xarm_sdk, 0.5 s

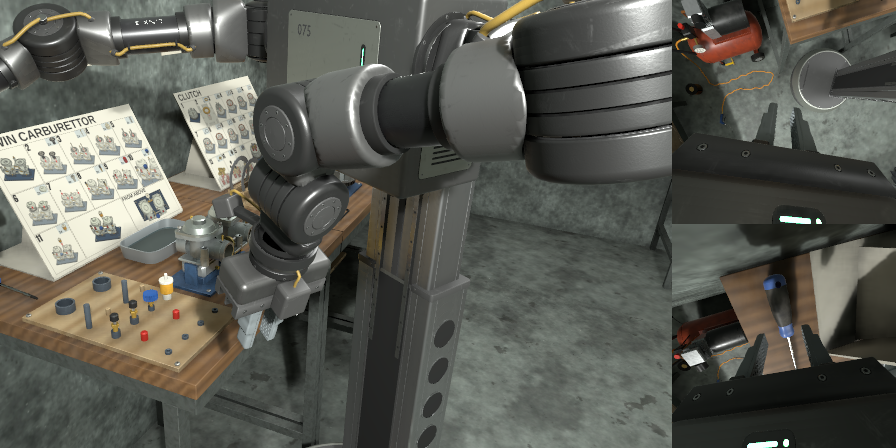R 590 -451 923, -16 -15 -98, -86 -47 21, 48. L 379 204 1048, 0 -34 -94, -100 0 0, 20. Base. Camera 667 673 1428, -59 -70 -40, -78 62 6
right.set_servo_cartesian([590.1, -451.0, 923.1, 167.8, -3.1, -60.4])
right.set_gripper_position(371)
left.set_servo_cartesian([378.7, 203.9, 1048.2, -179.8, -19.8, -90.0])
left.set_gripper_position(153)
base.move(0.0, 0.0, 0.0)

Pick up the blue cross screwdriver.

right.set_servo_cartesian([585.3, -455.1, 897.4, 167.9, -3.2, -61.1])
left.set_servo_cartesian([378.7, 204.1, 1048.2, -179.8, -19.8, -90.0])
base.move(0.2, 0.0, 0.0)
